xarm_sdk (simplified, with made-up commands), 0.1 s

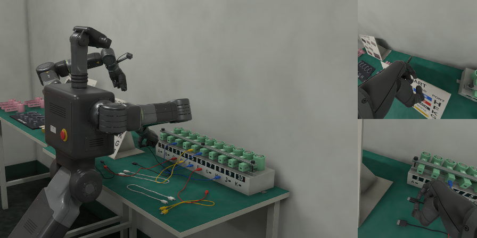R 438 194 83, 2 41 -91, 100 -4 0, 2, tips 18 34 106, 19 58 108, 7 45 64, -10 42 57, -22 41 52. L 473 427 321, 14 -27 -95, -65 -75 11, 11, tips 18 -28 107, 17 -65 108, 7 -44 74, -10 -40 66, -21 -39 60. Base. Camera -779 -1593 776, 60 76 -25, 78 -62 1
right.set_servo_cartesian([438.4, 194.0, 82.8, 179.9, -24.3, 88.0])
right.set_gripper_position(16)
right.move_thumb(17.6, 34.4, 106.2)
right.move_index(18.7, 57.8, 107.9)
right.move_middle(6.6, 44.6, 64.0)
right.move_ring(-9.7, 42.0, 57.2)
right.move_little(-21.7, 40.9, 52.1)
left.set_servo_cartesian([472.5, 426.6, 321.3, 173.2, -16.2, -38.9])
left.set_gripper_position(98)
left.move_thumb(17.6, -28.4, 106.7)
left.move_index(17.4, -65.4, 107.9)
left.move_middle(6.7, -43.7, 74.4)
left.move_ring(-9.6, -40.4, 66.1)
left.move_little(-21.0, -39.2, 59.7)
base.move(0.0, 0.0, 0.0)

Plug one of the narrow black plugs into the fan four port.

right.set_servo_cartesian([446.5, 172.7, 137.1, 179.7, -24.7, 76.4])
right.set_gripper_position(0)
right.move_thumb(18.6, 39.9, 104.2)
right.move_index(19.7, 51.8, 104.9)
right.move_middle(6.6, 44.0, 63.8)
right.move_ring(-10.3, 42.5, 56.7)
right.move_little(-21.6, 41.4, 51.7)
left.set_servo_cartesian([472.4, 426.5, 321.3, 173.2, -16.2, -38.9])
left.set_gripper_position(102)
left.move_thumb(17.7, -27.8, 106.8)
left.move_index(17.3, -65.5, 108.0)
left.move_middle(6.7, -43.7, 74.6)
left.move_ring(-9.7, -40.3, 65.5)
left.move_little(-21.6, -39.1, 59.7)
base.move(0.1, 0.0, 0.0)
